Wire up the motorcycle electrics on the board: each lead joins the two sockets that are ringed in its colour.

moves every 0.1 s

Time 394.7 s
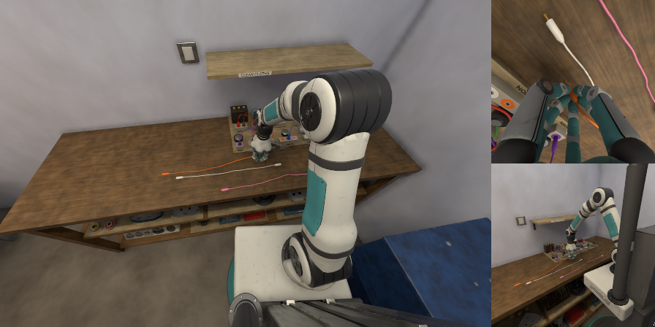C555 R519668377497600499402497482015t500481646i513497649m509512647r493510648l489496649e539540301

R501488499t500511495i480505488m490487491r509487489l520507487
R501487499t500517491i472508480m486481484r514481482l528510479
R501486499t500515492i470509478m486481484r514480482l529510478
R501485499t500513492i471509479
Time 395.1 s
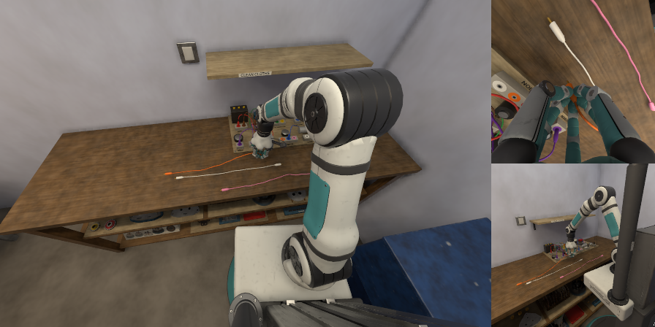C555 R519663377497600500402497482006t500487644i512497648m507509644r494508645l490496648e539538299

R501489499
R501494500t500513492
hold
hold
R502498499
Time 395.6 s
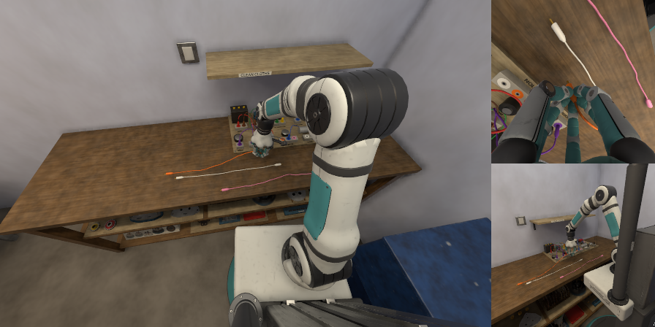C555 R520660377497600500402497482006t500487644i512497648m507509644r494508645l490496648e539537297

R506492502501502502500t500511494i473508482m488485488r512483486l527509481
R510487505502505503500t500510494i475507483m489486489r511485487l525509482
R511488506503509505500t500509495i476507484m490487490r511486488l524509484
R509492506504513508500i477507485r510486489l523508484
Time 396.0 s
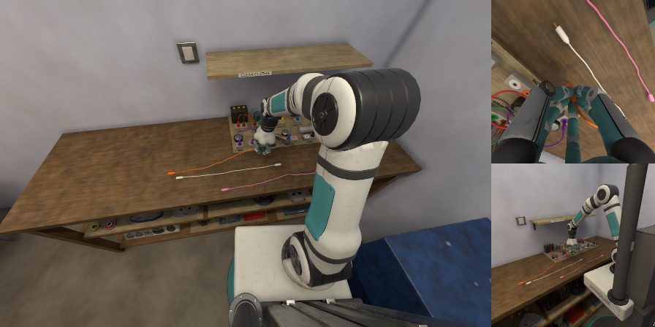C555 R522657379493600502401493489007t500487644i512497648m507509645r494508645l490496648e542536295

R508496506504515509500t500508495i477506485m491488491r510487489l523508485
R507498506504516509500i478506486l522508485
R506498505504516509500t500508496r510487490
R506498505504516509500r509487490
